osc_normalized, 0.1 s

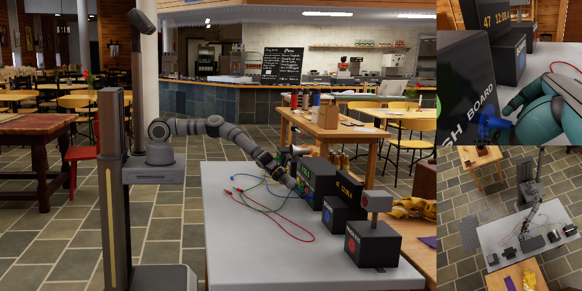R 662 -361 56, 75 -1 -66, -2 -100 -1, 12, tips 13 22 104, 13 55 105, 6 36 62. Base. Camera 216 -1753 588, 7 97 -23, 100 -6 2

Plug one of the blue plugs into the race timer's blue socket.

[-0.025, 0.000, -0.016, -0.005, -0.088, 0.016, 0.75, 0.000, 0.000, 0.000, 0.000, 0.000, 0.000, 0.000, 0.000, 0.000, 0.000, 0.000, 0.000]
